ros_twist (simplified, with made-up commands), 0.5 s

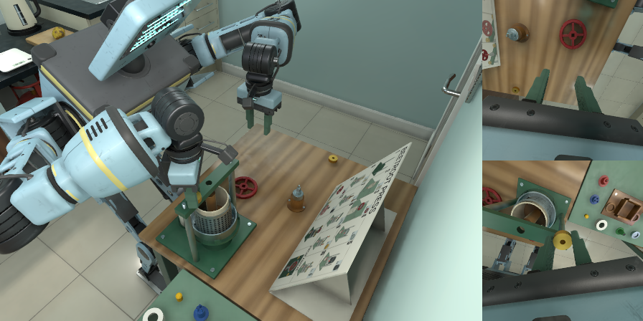R 480 -172 1046, 2 -1 -100, 55 -83 1, 28. L 429 153 992, 0 0 -100, -100 -2 0, 44. Base. Camera 830 -473 1578, -43 58 -69, 82 58 -3

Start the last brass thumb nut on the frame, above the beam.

right_twist: {linear: {x: -0.044, y: -0.014, z: -0.006}, angular: {x: 0.00, y: 0.00, z: 0.00}}
right_gripper: {position: 0.000}
left_twist: {linear: {x: 0.000, y: 0.000, z: 0.000}, angular: {x: 0.00, y: 0.00, z: 0.00}}
left_gripper: {position: 0.044}
cmd_vel: {linear: {x: 0.000, y: 0.000}, angular: {z: 0.000}}
